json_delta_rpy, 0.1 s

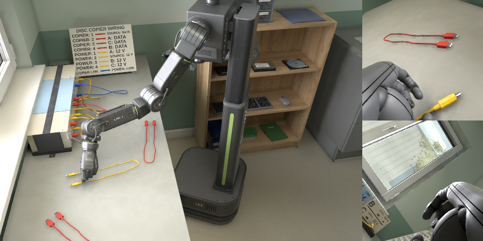R 335 -105 935, 83 27 -49, 37 40 84, 13, tips 14 21 90, 14 57 91, 6 37 62, -9 34 55, -18 32 51. L 357 719 828, 27 20 -94, 59 -80 0, 12, tips 14 -22 90, 14 -57 91, 5 -36 62, -8 -34 55, -18 -33 50. Base. Camera -283 1405 1783, 25 -75 -62, -95 -33 1

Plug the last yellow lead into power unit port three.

{"right": {"grip": 0.17}, "left": {"position": {"x": 0.3, "y": 1.2, "z": -6.0}, "grip": 0.16}}
